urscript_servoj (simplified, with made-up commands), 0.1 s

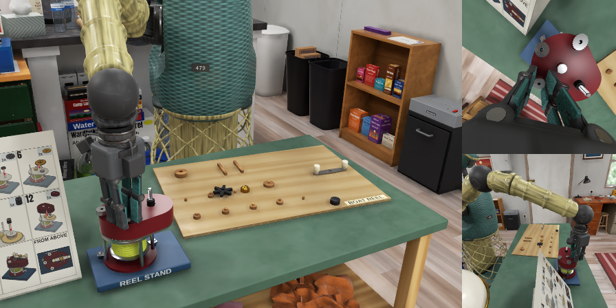R joints 117 2 19 52 -20 -67 147, 994 -121 154, 0 0 -100, -74 67 0, 21. Torso joints 551. Camera 1755 49 631, -91 3 -42, 3 100 2
servoj([2.0364, 0.0328, 0.3339, 0.9128, -0.3420, -1.1681, 2.5689])
rq_move(208)
set_torso([0.551])

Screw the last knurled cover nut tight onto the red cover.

servoj([2.0364, 0.0320, 0.3333, 0.9140, -0.3437, -1.1682, 2.5654])
rq_move(184)
